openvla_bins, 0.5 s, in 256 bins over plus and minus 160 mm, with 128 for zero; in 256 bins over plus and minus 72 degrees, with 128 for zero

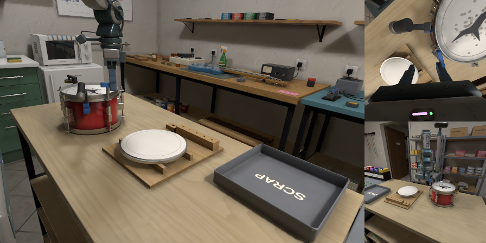R -236 -124 768, -5 93 37, -28 -37 89, 56. Base. Camera 381, 6 -93 -37

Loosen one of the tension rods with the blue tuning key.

97 122 135 127 140 133 131 128 128 128
